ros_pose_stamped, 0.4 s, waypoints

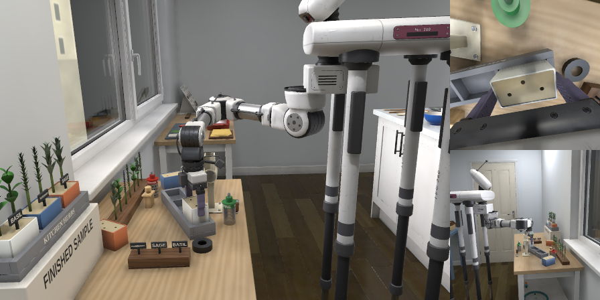R 580 167 80, 0 0 -100, -53 85 0, 100. Base. Camera 319 1207 539, 15 -96 -25, -99 -15 -3
pose: {position: {x: 0.5797, y: 0.1671, z: 0.0801}, orientation: {x: 0.278, y: -0.961, z: 0.001, w: 0.000}}
gripper: {position: 0.0997}
base: {forward: 0.0000, left: 0.0000, turn_left: 0.000}

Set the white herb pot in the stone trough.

pose: {position: {x: 0.5801, y: 0.1670, z: 0.0631}, orientation: {x: 0.278, y: -0.961, z: 0.001, w: 0.000}}
gripper: {position: 0.0896}
base: {forward: -0.0002, left: -0.0002, turn_left: 0.000}
